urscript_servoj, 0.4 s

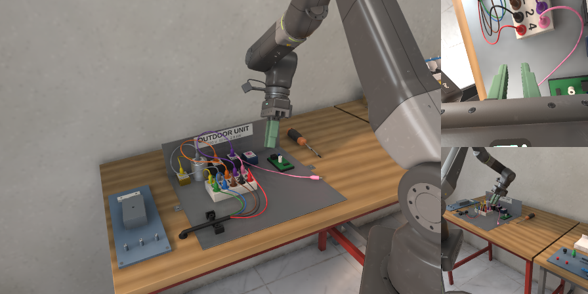R joints 40 47 73 23 80 -83, 449 -292 904, 0 49 -87, 57 -71 -41, 19. Torso joints 438. Base. Camera 168 496 1333, 43 -78 -46, -89 -44 -10
servoj([0.6936, 0.8273, 1.2756, 0.3960, 1.4004, -1.4444])
rq_move(212)
set_torso([0.438])
set_base([0.000, 0.000, 0.0000])

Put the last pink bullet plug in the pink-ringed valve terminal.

servoj([0.6315, 0.8476, 1.3835, -0.0645, 1.4414, -0.9877])
rq_move(161)
set_base([0.000, 0.000, -0.0001])
